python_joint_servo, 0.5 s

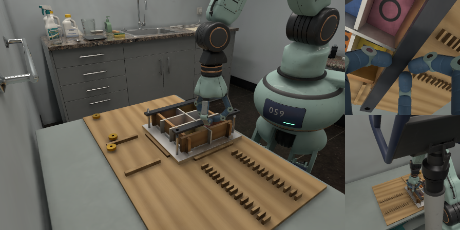R joints 18 27 121 13 27 -106, 382 -115 104, 1 7 -100, 25 96 7, 20, tips 0 -23 133, 11 11 129, -11 11 129. Torso joints 291. Base. Camera 900 217 446, -64 -61 -46, -69 73 -1
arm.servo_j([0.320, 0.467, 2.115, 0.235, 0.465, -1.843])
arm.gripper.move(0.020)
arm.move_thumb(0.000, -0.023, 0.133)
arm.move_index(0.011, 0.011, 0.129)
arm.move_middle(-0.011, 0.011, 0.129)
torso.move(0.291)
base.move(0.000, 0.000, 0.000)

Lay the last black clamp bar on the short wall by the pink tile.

arm.servo_j([0.324, 0.485, 2.119, 0.266, 0.443, -1.877])
arm.gripper.move(0.005)
arm.move_thumb(0.000, -0.015, 0.128)
arm.move_index(0.008, 0.005, 0.126)
arm.move_middle(-0.008, 0.005, 0.126)
